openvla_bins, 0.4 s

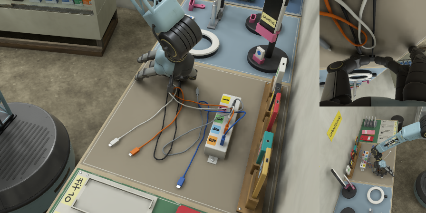R 37 -103 1062, -5 24 97, -98 -21 0, 9, tips 0 -18 158, 30 104 171, 0 14 160, -30 108 170. Camera 721, -1 -68 -73

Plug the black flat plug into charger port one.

132 113 108 102 121 104 0 128 129 128 128 123 130 128 127 128 128 123 130
